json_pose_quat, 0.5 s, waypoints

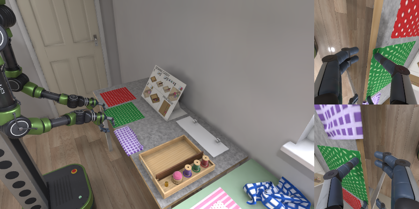R 482 -95 0, 52 -1 -86, -86 0 -52, 36, tips 0 -27 145, 12 26 147, -12 26 147. L 481 112 0, 52 0 -86, 86 0 52, 36, tips 0 27 146, 12 -26 146, -12 -26 146. Base. Camera 279 -1093 837, 42 72 -56, 86 -50 0
{"right": {"position": [0.482, -0.095, 0.000], "rotation": [0.188, -0.681, 0.682, -0.191], "gripper": 0.036, "thumb": [0.000, -0.027, 0.145], "index": [0.012, 0.026, 0.147], "middle": [-0.012, 0.026, 0.147]}, "left": {"position": [0.481, 0.112, 0.000], "rotation": [0.189, 0.683, 0.680, 0.191], "gripper": 0.036, "thumb": [0.000, 0.027, 0.146], "index": [0.012, -0.026, 0.146], "middle": [-0.012, -0.026, 0.146]}, "base": [0.000, 0.000, 0.000]}

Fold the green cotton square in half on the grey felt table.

{"right": {"position": [0.500, -0.097, 0.001], "rotation": [0.192, -0.683, 0.680, -0.187], "gripper": 0.034, "thumb": [0.000, -0.026, 0.146]}, "left": {"position": [0.497, 0.111, -0.001], "rotation": [0.186, 0.684, 0.680, 0.189], "gripper": 0.032, "thumb": [0.000, 0.023, 0.144], "index": [0.012, -0.027, 0.146]}}
